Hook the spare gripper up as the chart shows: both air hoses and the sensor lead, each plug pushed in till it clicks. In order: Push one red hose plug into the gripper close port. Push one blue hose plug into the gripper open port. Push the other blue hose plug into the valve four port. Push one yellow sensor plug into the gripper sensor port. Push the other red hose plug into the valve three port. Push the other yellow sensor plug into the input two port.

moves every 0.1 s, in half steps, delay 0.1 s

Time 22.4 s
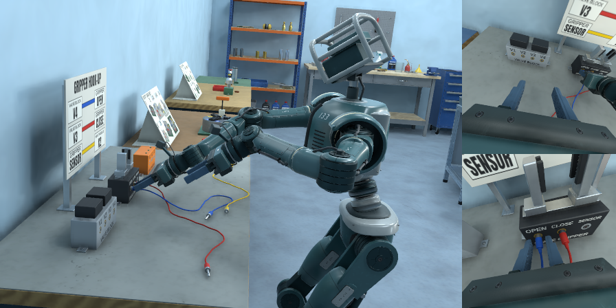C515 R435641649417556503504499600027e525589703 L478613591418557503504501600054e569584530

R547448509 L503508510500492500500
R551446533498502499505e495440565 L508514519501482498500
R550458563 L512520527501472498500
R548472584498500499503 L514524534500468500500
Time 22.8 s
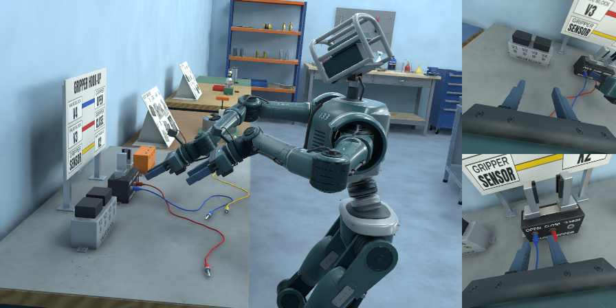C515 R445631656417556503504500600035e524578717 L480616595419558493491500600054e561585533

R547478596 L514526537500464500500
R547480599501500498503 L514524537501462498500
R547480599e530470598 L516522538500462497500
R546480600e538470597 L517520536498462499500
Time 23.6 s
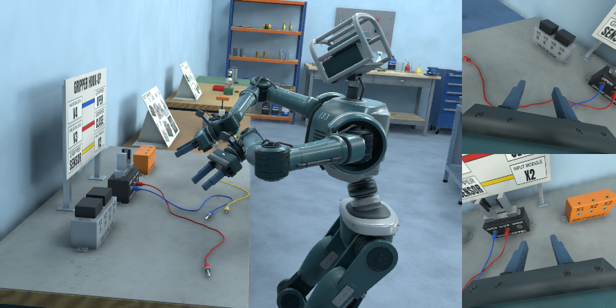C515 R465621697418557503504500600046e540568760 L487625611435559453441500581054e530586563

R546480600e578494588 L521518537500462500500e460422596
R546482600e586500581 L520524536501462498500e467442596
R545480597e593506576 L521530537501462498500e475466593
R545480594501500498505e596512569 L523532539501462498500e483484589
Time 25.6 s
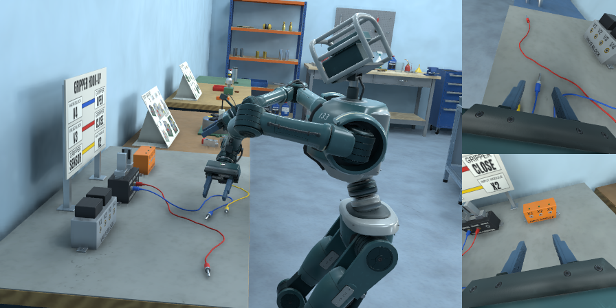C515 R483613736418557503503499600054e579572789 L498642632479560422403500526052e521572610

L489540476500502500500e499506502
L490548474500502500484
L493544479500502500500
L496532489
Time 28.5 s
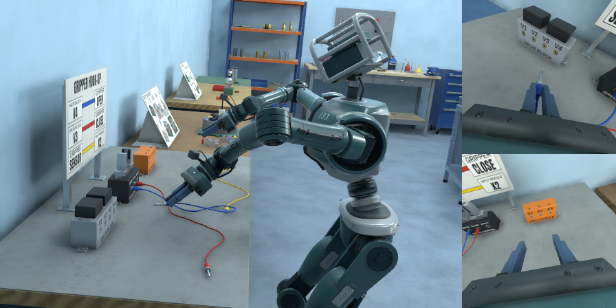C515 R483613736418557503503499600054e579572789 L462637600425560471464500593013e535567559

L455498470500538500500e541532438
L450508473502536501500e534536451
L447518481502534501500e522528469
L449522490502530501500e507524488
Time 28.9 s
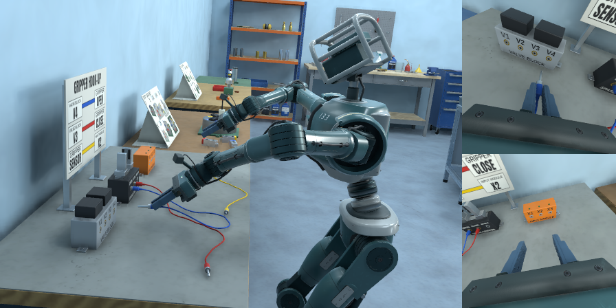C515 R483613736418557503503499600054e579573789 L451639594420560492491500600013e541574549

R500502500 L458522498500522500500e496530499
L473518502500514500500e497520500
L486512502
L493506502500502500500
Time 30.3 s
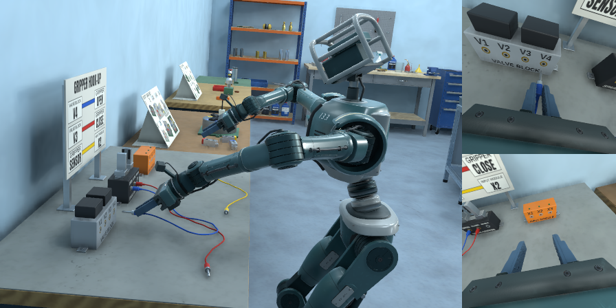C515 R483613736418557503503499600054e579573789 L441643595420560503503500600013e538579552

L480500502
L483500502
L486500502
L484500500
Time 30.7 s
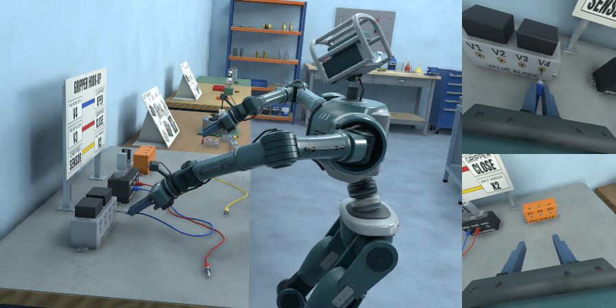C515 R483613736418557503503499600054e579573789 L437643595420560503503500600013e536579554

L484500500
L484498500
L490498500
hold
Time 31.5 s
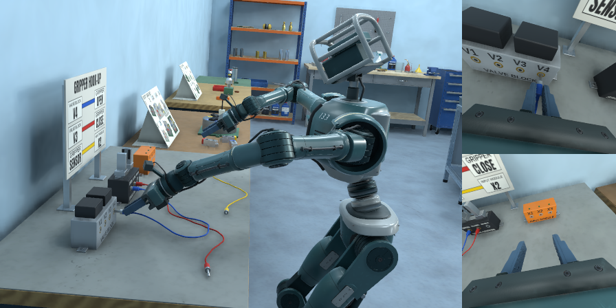C515 R483613736418557503503499600054e579573789 L434643596420560503503500600013e535580556

hold
L488498498e493496509
L480498499e492494514
L474498500
L476498499
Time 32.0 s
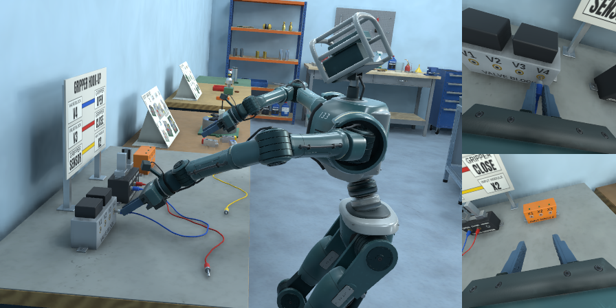C515 R484613736418557503503499600054e578572789 L432643596420560502503500600013e533579558

L470498499
R497502500498500499500 L466498498
L476498499
hold
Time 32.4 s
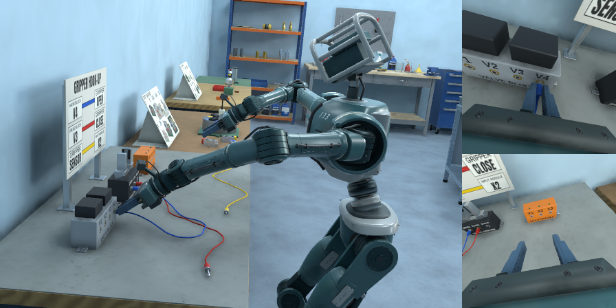C515 R484613736418557503503500600054e579572789 L429643596420560502503500600013e532579561

hold
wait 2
L492498497
L501498498
L501498498
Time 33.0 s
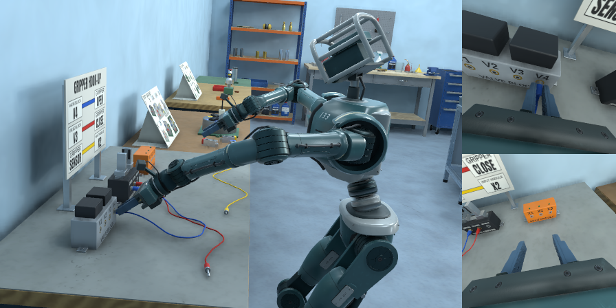C515 R484613736418558503504500600054e579572790 L429643596420560502503500600013e532579560

L501498498
hold
hold
R503502487500494500500 L501498498500500500514
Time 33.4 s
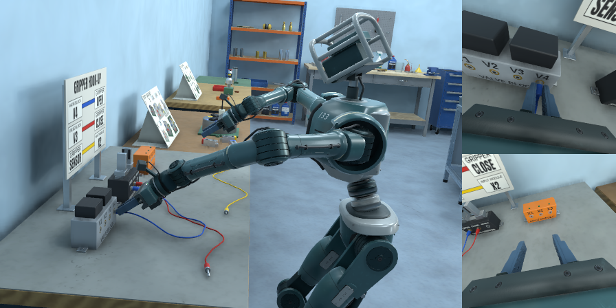C515 R483613736418558503504500600054e579572790 L429643596420559502503500600013e532580560

R505508471500488500500 L504496498500500500516
R511514450500478500500 L514484498
R514516434500470500500 L524470499500500500512
R517518427500466500500 L538452494500496500500e526464470
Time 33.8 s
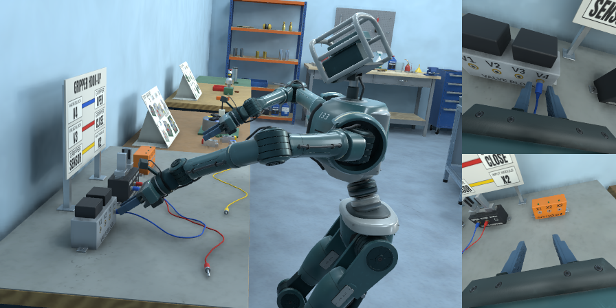C515 R486616726419558491489500599054e577573789 L432640595420560502503500600033e534577557

R517520424500464500500 L548446487500492500506
R518520422500464500500e476492489 L550454476500480500500
R518518422500464500500e473490486 L544468464500470500506
R518516422500464500500e473492489 L541480458500464500500
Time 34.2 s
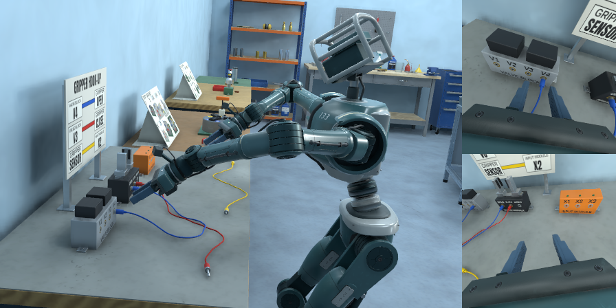C515 R489620710424558470463499593054e572572787 L442630591420559492490500599045e541572550

R520516424498464499500e470498486 L540484456498462499505
R521514422500464500500e469502488 L540486456498462499500
R521514422500464500500 L539488454500462500503
R520512424500464500500 L538492456500462500500
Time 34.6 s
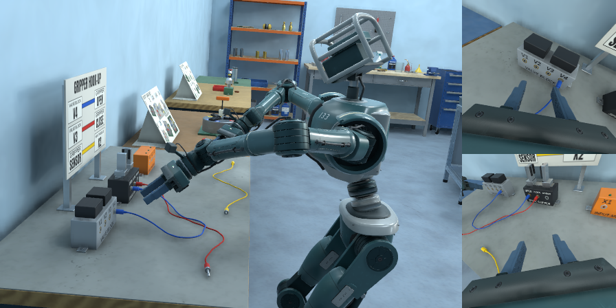C515 R494623693435558451440500580054e565572784 L451627581425559470463500593053e543570548

R520510424500464500500 L539492457500462500500
R521514425498464499500 L542494457501464498500
R521518425498464499500e453480463 L542496457498464499500e503492500
R523522426500464500500e449476455 L542498457498462499500e500492503
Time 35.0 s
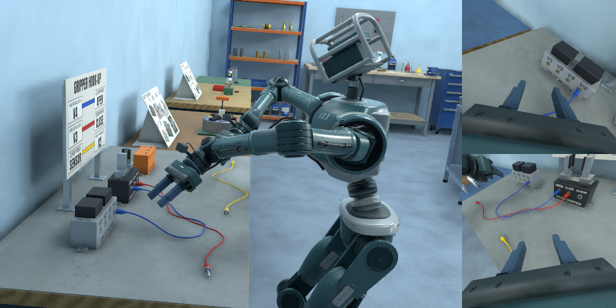C515 R499626677451558435421500561054e555569777 L460626572436559451439500579053e544570547

R523522426500464500500e447474448 L541500458500462500500e500494503
R523524426500464500500e446472439 L541504458500462500500e500502500
R523526426500464500500e446466426 L542506460498462499500e498504499
R523530426500464500500 L544510458500462497500
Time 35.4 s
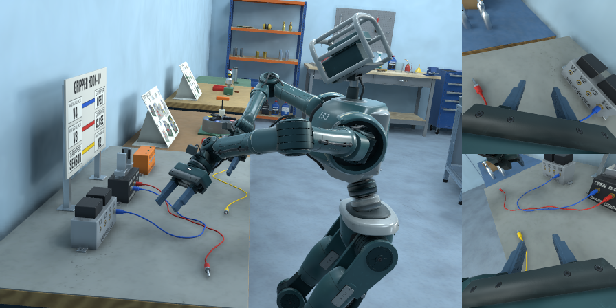C515 R504631661470558425407500537054e544563763 L469626563452559435420500559053e544570547

R523530429500464500500 L544514458500462500500
R524528432500466500500e457466400 L544518461500464500500
R523526436500468500500 L544520461500464500500
R517522452500474500500 L544522461500462500500
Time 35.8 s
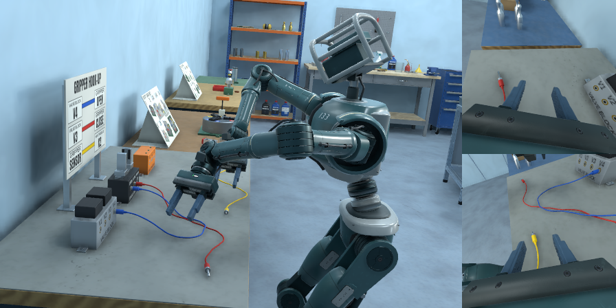C515 R509638646490558419401500513054e534555742 L479629555471559425407499535053e545572546

R511514467500484500500 L544526461498462499500
R506506482500492500500 L545526462498464499500
R503504492500496500500 L547528463500464500500
L544528464500464500500
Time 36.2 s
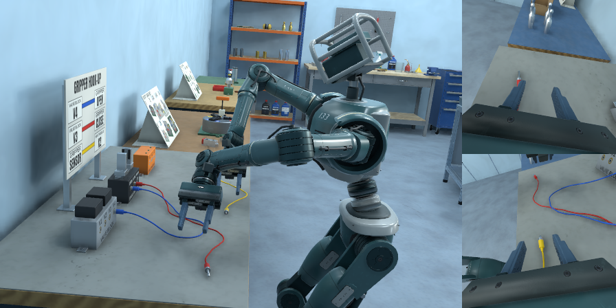C515 R510640641497558419400500504054e532555735 L489635546493559420400500509053e545576545

L540526468501466498500e504510495
L533520475501472498500e502506497
R500500500 L522512482500480500500
L512508492500490500500
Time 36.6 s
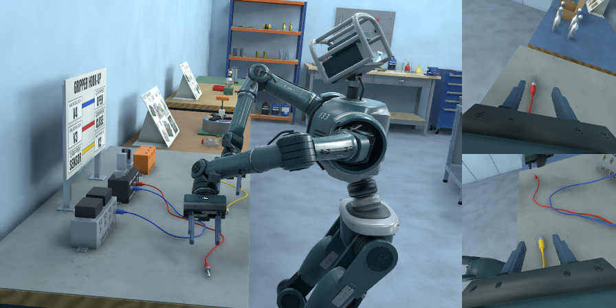C515 R510640641497558419400500504054e532555735 L496640541510559420401500488053e546578544

L505504497500496500500
hold
L501500498
hold
hold
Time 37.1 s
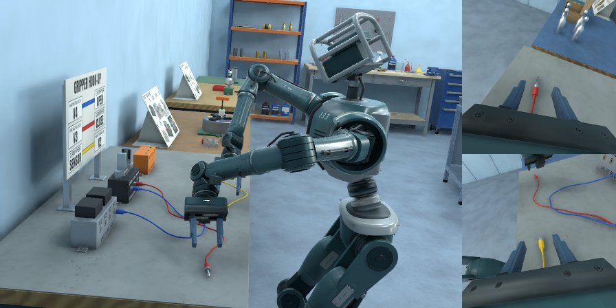C515 R510640641497558419400500504054e532555735 L497640540511559420401500486053e546578543

hold
R501516493500502500490
R501532486500504500476
R501548480502504501500
R499554479502506501484
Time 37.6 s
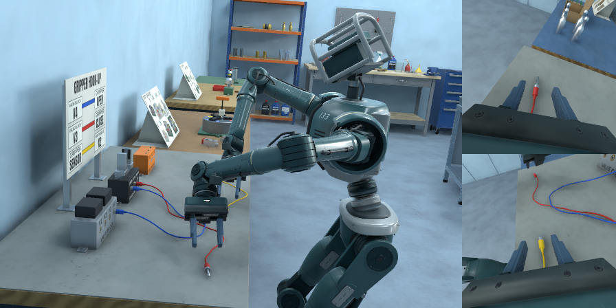C515 R510644639495558419400500506039e530563736 L497640540511559420401500486053e546578543

R501548483
R500534490
R499518494
hold
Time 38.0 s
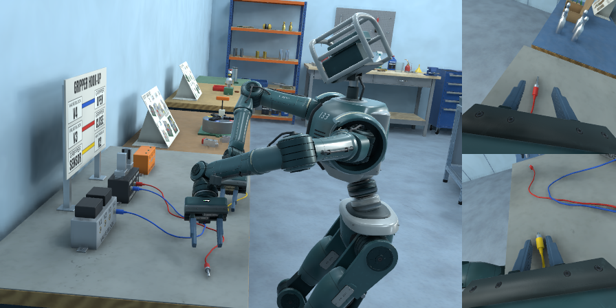C515 R510653636493558419400500508027e528572736 L497640540511559420401500486053e546578544

R498506499501500498473
hold
R493506499502502501500
R496504499
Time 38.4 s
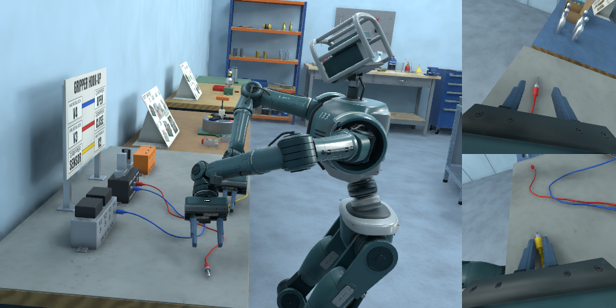C515 R510653636494558419400500508013e527572735 L497640540511559420401500486053e546578544

hold
hold
hold
hold
R493486502500504500500
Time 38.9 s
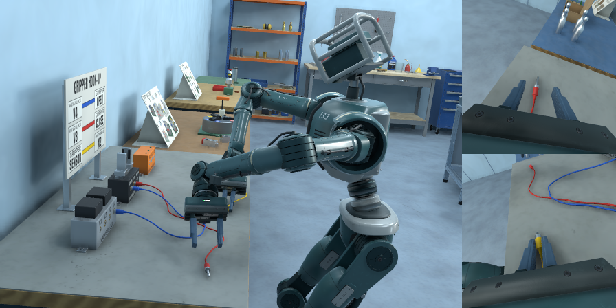C515 R510653636494558419400500508013e527572736 L497640540511559420401500486053e546578544

R485466506500512500500
R473442512500520500500
R462434519500528500500
R453448524500532500500e518528555
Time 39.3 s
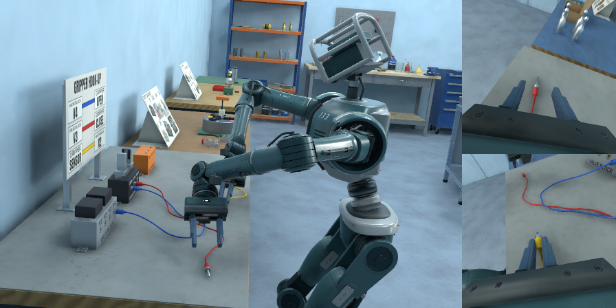C515 R505642638482559421402500522013e530571744 L497640540511559420401500486053e546578544

R448472530500536500500e516550551
R444488532500536500500
R440496534499538502500
R440500534499538502500
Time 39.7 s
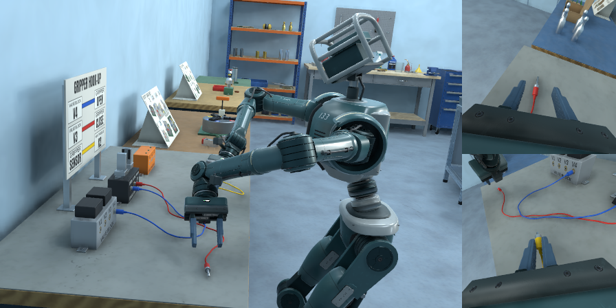C515 R493638645462559429412500547013e533582753 L497640540511559420401500486053e546578543

R441500535500538500500
R441498535500538500500e503530502
R443498534500538500500e499524494
R444500535499538502500e499524494
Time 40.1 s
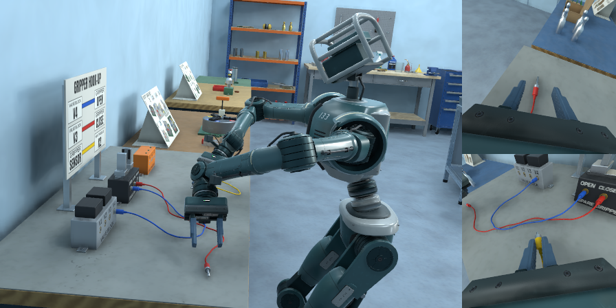C515 R480638652443559442428500570013e534589754 L497640540511559420401500486053e546578544

R444500535502538501500e496520489
R443498536502538501500e492512484
R446496536500538500500
R446498536499538502500
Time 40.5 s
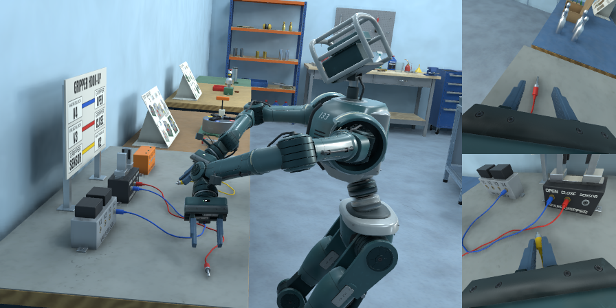C515 R468638660429559460451500587013e533593751 L497640540511559420401500486053e546578544

R446500536500538500500
R445500538500538500500
R446500536502538501500e486502469
R445508533502538501500e484504459
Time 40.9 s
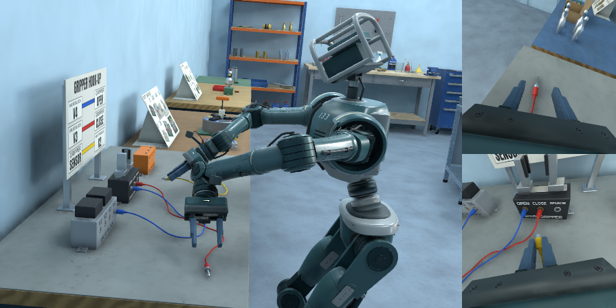C515 R456638668421558481477500597013e531595746 L497640540511559420401500486053e546578543

R442516528502538501500e485512452
R447522522499532502500e486516450
R456524514499524502500
R472518506500516500500
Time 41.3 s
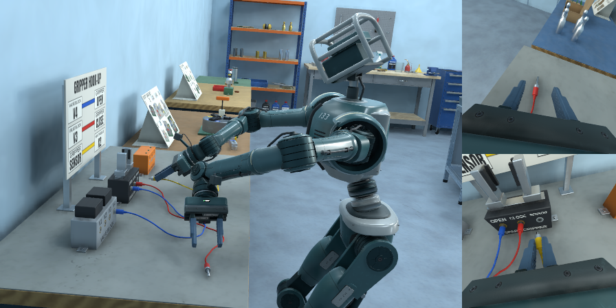C515 R445642673419558500501500600013e528597736 L497640540511559420401500486053e546578543

R486510502500508500500
R493504502500504500500
hold
hold
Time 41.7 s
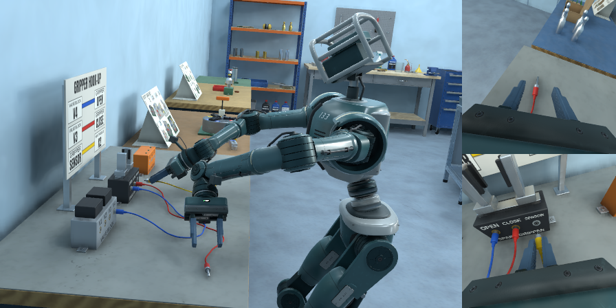C515 R443644673419558504505500600013e527598733 L497640540511559420401500486053e546578544

hold
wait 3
R489498501
R478496503502500501500
R476496501
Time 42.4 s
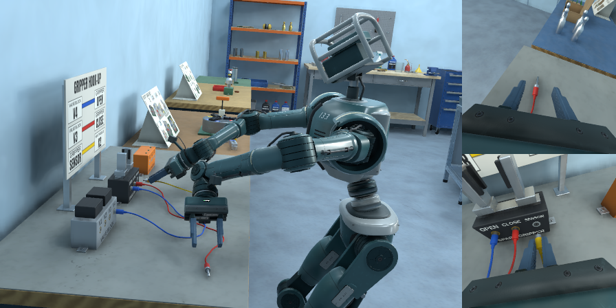C515 R440643673419558504505500600013e527598732 L497640540511559420401500486053e546578544

R480498502
R483500502
R484500500
R484500500
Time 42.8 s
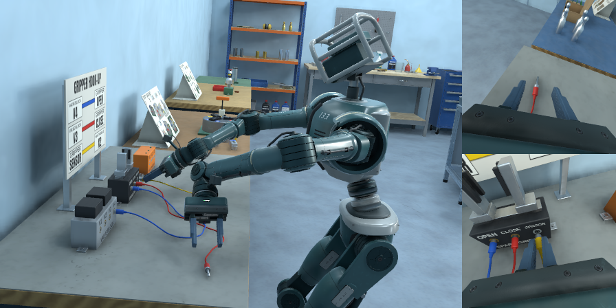C515 R436643674419558504505500600013e527598729 L497640540511559420401500486053e546578544

R482498501
R479498501
R476498501
R478498503
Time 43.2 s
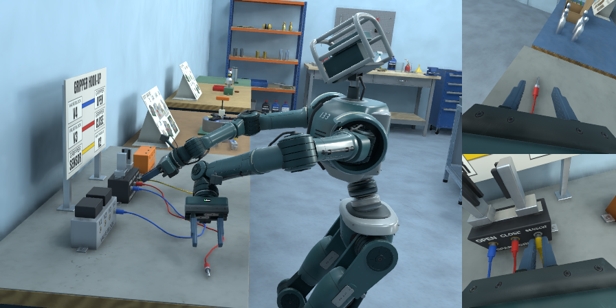C515 R434643674419559505505499600013e526598727 L497640540511559420401500486053e546578544

hold
hold
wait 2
R493498502
R502498501
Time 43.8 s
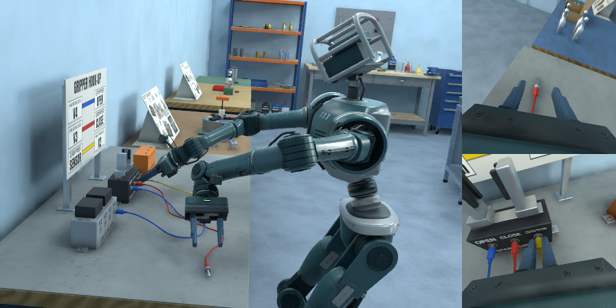C515 R434643674419559504505499600013e526598727 L497640540511559420401500486053e546578544

hold
R503498500
hold
hold
R503498500500500500514 L502514497500498500490
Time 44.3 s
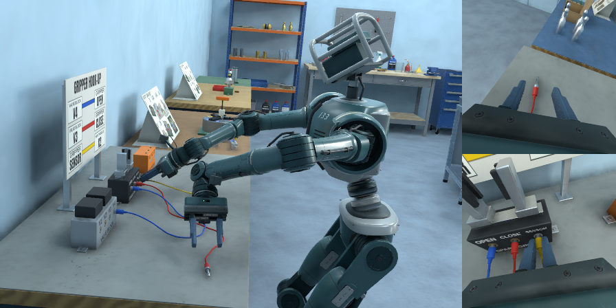C515 R434643674419558504505500600013e526598728 L496640540511559420401500486053e546578543

R504496501500500500516 L505532491500498500477
R510488500 L506546487
R518478499500500500506 L504550485500500500484
R528462497 L502544488
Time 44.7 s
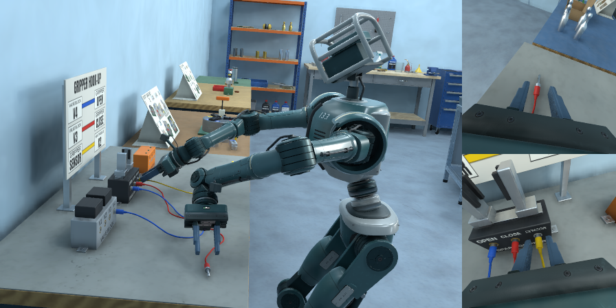C515 R436642674419558504505500600031e527597730 L497647538512559420401500485029e546582544

R534454499 L502532491500500500473
R530460498 L501516496
R521472499 L501506498
R511486499
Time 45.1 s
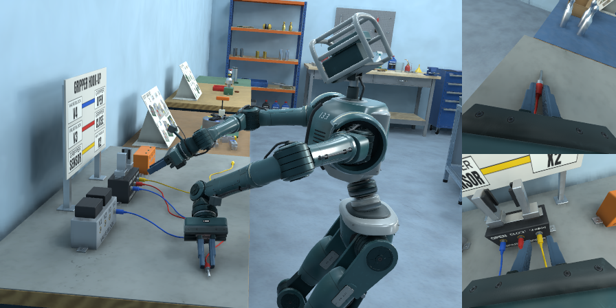C515 R442633673419558504505500600031e527593735 L497653537512559420401500485013e545584544

hold
R500502500
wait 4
R500500497
hold
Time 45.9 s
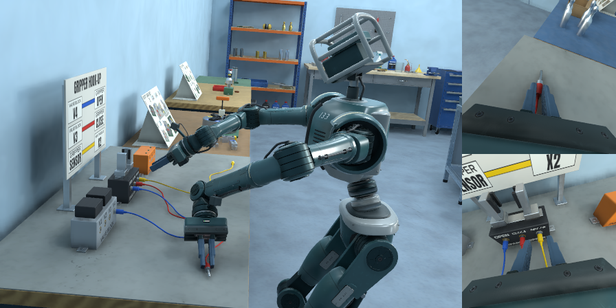C515 R443632673419558504505500600031e527593735 L497653537512559420401500485012e545584544

hold
hold
R509498515500506500504 L496486502500506500500
R519494531500514500510e503490518 L489466507500512500500
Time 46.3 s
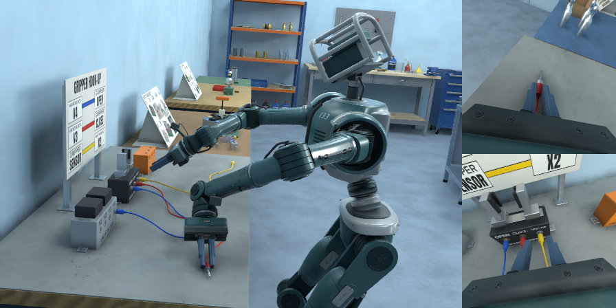C515 R444632674419558505506500600031e527593735 L497652537511559420401500487012e546583544

R533488552500522500500 L480444512500518500500e512466492
R543484568500530500506 L474436520500526500500
R549484580500534500500 L466448527500532500500
R552484585500536500505 L464468530500534500500
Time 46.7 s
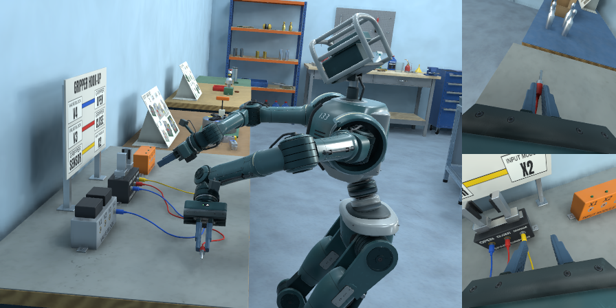C515 R453629688421558521526500597047e529591743 L492640541496559419400500505012e548577542

R554484586500536500500 L461484533500536500500
R555486585498536499500e517490539 L460494537500538500500
R555490585498538499500e517470539 L460498537500538500500
R555492585500538500503e514448534 L460500537500538500500
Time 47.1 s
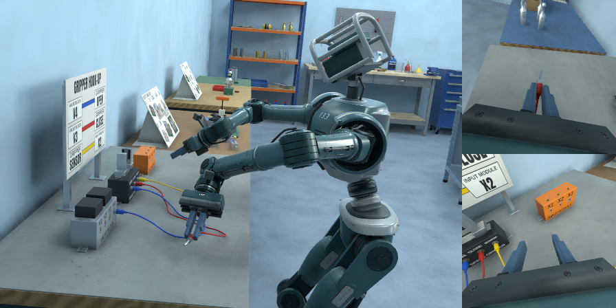C515 R464626706430559540550501586052e533588752 L483638548475559423405500532012e547575543

R555494585500538500500e516440531 L461500536500536500500e499500502
R557496586501538498500e519444531 L460500537500536500500e498498503
R558500587501538498500e520454529 L462498539500538500500e503494500
R560504586498538499500e526464531 L462498539500538500500e500496500
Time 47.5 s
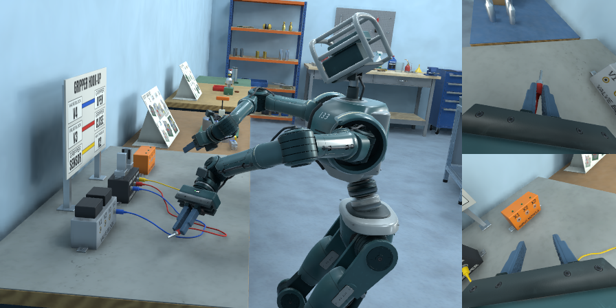C515 R476625724443558558572500570055e537577759 L475638556455559433417501556012e547574544

R558508584498538499500e526468531 L462498539502536501500e504494498
R559512583501536498500e528480532 L462500539502536501500
R559516583501536498500e528492532 L463500540500538500500
R559520583500538500500e531490535 L463498540500538500500
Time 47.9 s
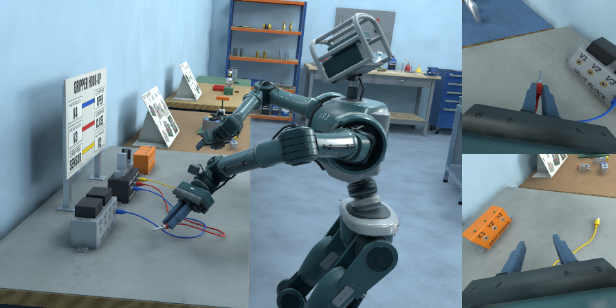C515 R489628742460559571587500549055e543572766 L466638564439559448436501576012e547573544

R561524581498538499500 L465498541502536501500
R559528580498536499500 L465498541502536501500
R559530580500536500500 L465498541500538500500
R560532579500536500500 L465498541499538502500
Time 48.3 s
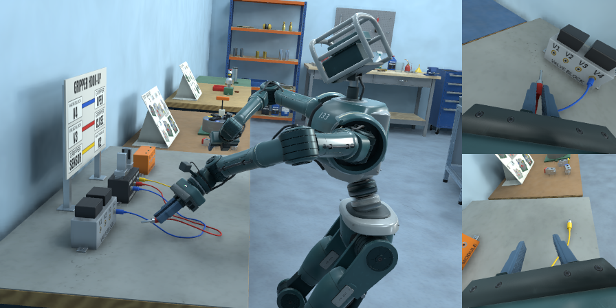C515 R501634759481559578597501523055e551575775 L459637573427559467459500591012e547573543

R560530576501536498500 L463502540502536501500e505514494
R554528571501532498500e538512530 L461504536502536501500
R540522552500524500500e526506518 L458514530500536500500e496512502
R527514534500516500500 L454520525500536500500e491520505
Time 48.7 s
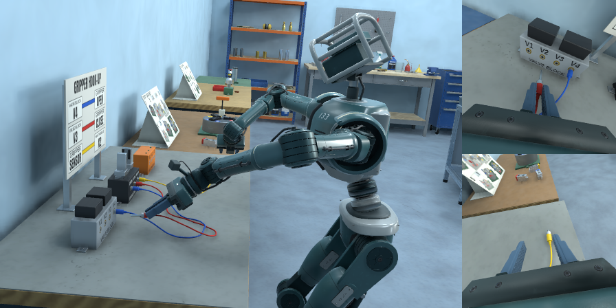C515 R512639774499559581600500500055e559578781 L450638581420559487485500599012e546576544

R515508517500510500500 L459526516500530500500e491528505
R507502508 L467520509502522501500
L481514505502512501500
L489506501500506500500
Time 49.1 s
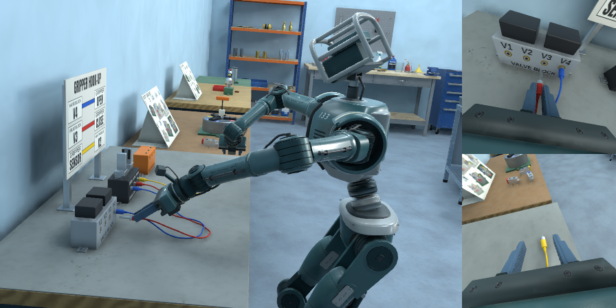C515 R514641776503559580600500496055e560578782 L443643583419559501502500600012e544580545

R500500500 L496504499
L498502499
hold
hold
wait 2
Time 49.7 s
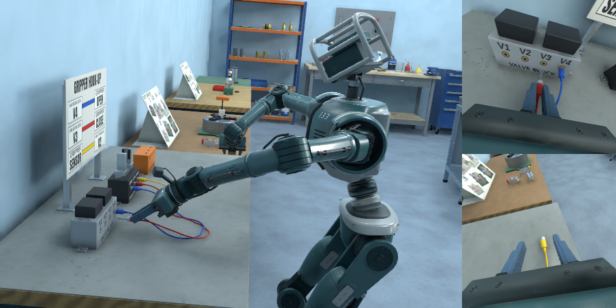C515 R514641776503559581600500496055e560578782 L442643583419559502503500600012e544580546

hold
L488498503
L476498504502502501500
L476500504
L482500501
